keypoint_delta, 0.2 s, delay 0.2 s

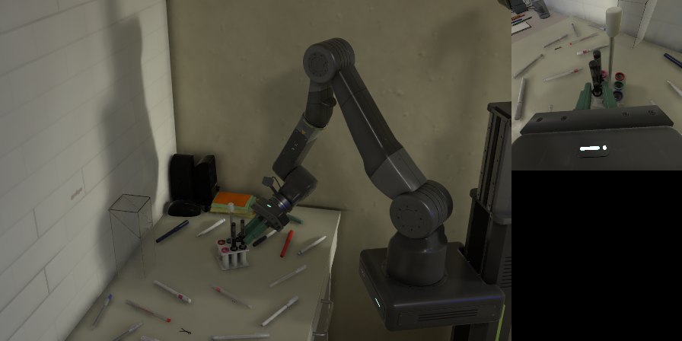R -38 891 1459, -72 50 -47, -54 1 84, 19. Base. Camera 977, 0 43 90, 100 1 0

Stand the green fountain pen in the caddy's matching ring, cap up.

R524486515496496501498499502 B500500500
